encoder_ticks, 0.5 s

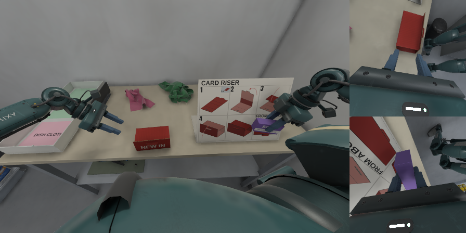R joints 80 116 -84 118 -76 77 -58, 262 -484 150, 13 20 -97, -85 52 -1, 32. L joints 80 42 -88 88 -59 65 112, 479 88 131, -15 -65 -74, -97 24 0, 46. Torso joints 401. Base. Head -20 46. Camera 105 -28 511, 66 -24 -72, -34 -94 0
2956,3365,1088,3388,1182,2922,1383,32,2956,2531,1048,3050,1378,2788,3318,46,401,0,0,2048,1821,2568

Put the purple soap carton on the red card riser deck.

2943,3200,1154,3538,1143,2924,1620,29,2958,2531,1049,3051,1379,2789,3320,46,400,0,0,2048,1821,2568
